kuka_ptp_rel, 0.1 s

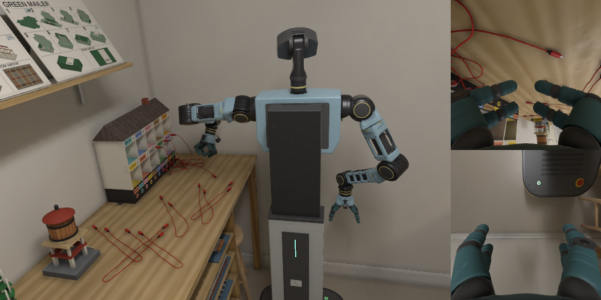R joints -6 33 -45 91 20 -64 -48, 265 -199 658, 0 0 -100, 0 100 0, 112, tips 19 -66 131, 19 66 131, -19 66 131, -19 -66 131. L joints 37 83 -57 93 74 -97 73, 316 532 940, -40 22 -89, -48 -88 0, 21, tips 19 19 109, 19 -19 109, -19 -19 109, -19 19 109. Torso joints 790. Base. Camera -1376 -122 1681, 89 28 -36, 27 -96 -8

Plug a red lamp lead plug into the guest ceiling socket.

L: PTP_REL {A1 0.12, A2 -1.28, A3 0.10, A4 -1.17, A5 0.73, A6 -2.17, A7 3.57}
